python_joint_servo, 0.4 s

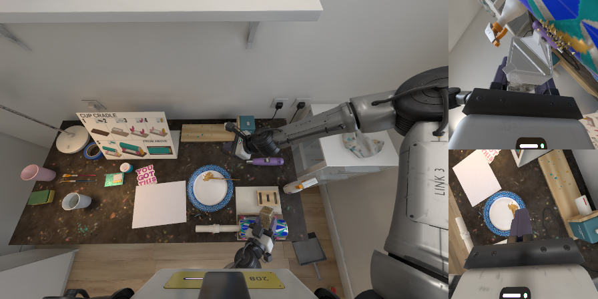R joints 101 26 -136 116 12 -12 -103, 443 -16 302, 18 69 -70, 97 -25 0, 0. L joints -28 0 -63 108 -63 -32 80, 169 -177 193, 74 -56 -36, 29 76 -58, 45. Torso joints 581. Base. Head 0 69. Camera 216 0 864, 36 0 -93, 0 -100 0
right.servo_j([1.763, 0.446, -2.377, 2.032, 0.213, -0.204, -1.789])
right.gripper.move(0.000)
left.servo_j([-0.484, -0.007, -1.095, 1.877, -1.095, -0.564, 1.399])
left.gripper.move(0.045)
torso.move(0.581)
base.move(0.000, 0.000, 0.000)
head.move(0.000, 1.199)

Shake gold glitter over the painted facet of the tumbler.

left.servo_j([-0.491, -0.015, -1.089, 1.858, -1.165, -0.534, 1.436])
left.gripper.move(0.035)
